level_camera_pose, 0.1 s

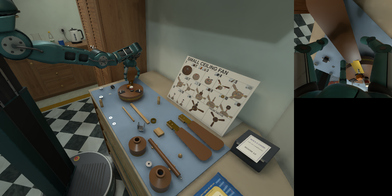R -148 491 983, -12 99 -1, 60 7 -80, 90, tips 0 -51 153, 52 30 152, -43 25 152. Base. Camera 566, -1 58 81, 100 2 0
R463623496488599499560507420090t500500500i500500500m500500500 B500500500

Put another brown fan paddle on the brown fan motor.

hold
